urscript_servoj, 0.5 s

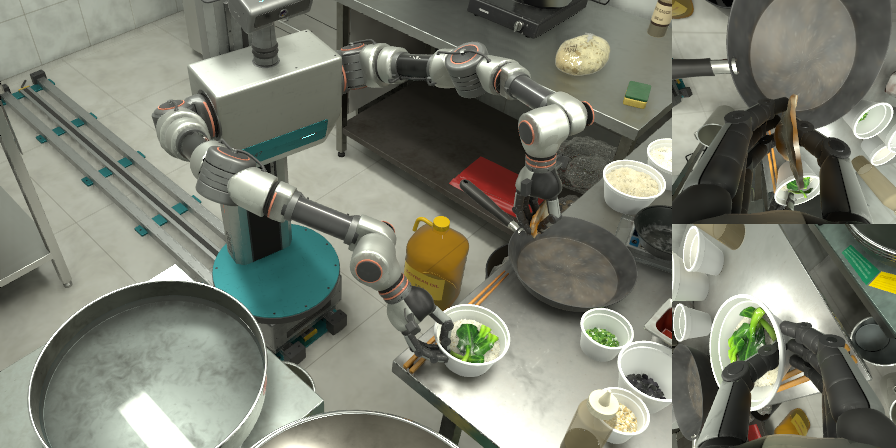R joints 109 8 -123 59 111 -35 158, 868 -60 60, 58 34 -74, -17 -84 -52, 0, tips 0 -5 145, 23 4 147, 0 11 146, -23 12 146. L joints 113 20 -115 33 -68 88 17, 765 274 140, 20 4 -98, 97 12 20, 3, tips 0 10 145, 23 -2 146, 0 -11 148, -23 -4 146. Torso joints 459. Base. Camera 1412 -644 1139, -61 38 -69, 53 85 0
servoj([1.9049, 0.1382, -2.1500, 1.0228, 1.9341, -0.6158, 2.7610]) # right
rq_move(255) # right
set_thumb([0.000, -0.005, 0.145]) # right
set_index([0.023, 0.004, 0.147]) # right
set_middle([0.000, 0.011, 0.146]) # right
set_ring([-0.023, 0.012, 0.146]) # right
servoj([1.9757, 0.3455, -2.0124, 0.5789, -1.1945, 1.5425, 0.3030]) # left
rq_move(249) # left
set_thumb([0.000, 0.010, 0.145]) # left
set_index([0.023, -0.002, 0.146]) # left
set_middle([0.000, -0.011, 0.148]) # left
set_ring([-0.023, -0.004, 0.146]) # left
set_torso([0.459])
set_base([0.000, 0.000, 0.0000])

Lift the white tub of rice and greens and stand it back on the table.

servoj([1.9239, 0.1727, -2.1022, 1.0418, 1.9503, -0.6122, 2.7503]) # right
set_thumb([0.000, 0.012, 0.134]) # right
set_index([0.023, -0.008, 0.141]) # right
set_middle([0.000, 0.002, 0.143]) # right
set_ring([-0.023, 0.004, 0.143]) # right
servoj([1.9654, 0.3230, -1.9758, 0.4915, -1.1261, 1.5754, 0.6893]) # left
rq_move(255) # left
set_thumb([0.000, 0.005, 0.143]) # left
set_index([0.023, -0.001, 0.147]) # left
set_middle([0.000, -0.005, 0.146]) # left
set_ring([-0.023, -0.003, 0.146]) # left
set_base([0.000, 0.000, 0.0003])
